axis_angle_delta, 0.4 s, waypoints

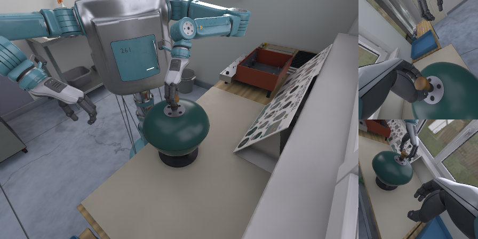R 481 -240 1142, -1 0 -100, 52 85 0, 39, tips 15 20 125, 24 73 125, 6 74 125. L 454 61 1103, 0 1 -100, -81 59 1, 33, tips 16 -24 124, 23 -74 125, 6 -71 125. Base. Camera 962 -100 1492, -69 24 -68, 37 93 -5

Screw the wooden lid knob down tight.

right position: 0.0 0.0 0.0; gripper: 3.9; thumb: 0.0 0.1 0.0; index: 0.0 0.0 0.0; middle: 0.0 0.0 0.0
left position: 0.2 0.1 0.0; rotation: -0.01 0.00 -1.00 45.5; gripper: 1.7; thumb: 0.0 -1.3 -0.3; index: 0.0 0.8 -0.1; middle: 0.0 0.9 -0.3
base: 0.0 0.0 0.0
